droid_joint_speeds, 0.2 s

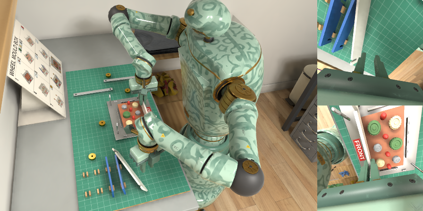R joints 118 17 -99 123 126 -94 42, 372 -23 65, 0 0 -100, 100 0 0, 5. L joints 116 68 -98 124 129 -108 20, 443 301 74, 1 0 -100, -94 -34 -1, 24. Torso joints 203. Base. Camera 598 775 867, -25 -67 -70, -95 29 6

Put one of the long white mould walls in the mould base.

[-0.05, -0.01, -0.03, 0.00, -0.08, 0.02, 0.01, 1.00, 0.00, 0.00, 0.00, 0.00, 0.00, 0.00, 0.00, 0.78, 0.000, 0.000, 0.000, 0.00]
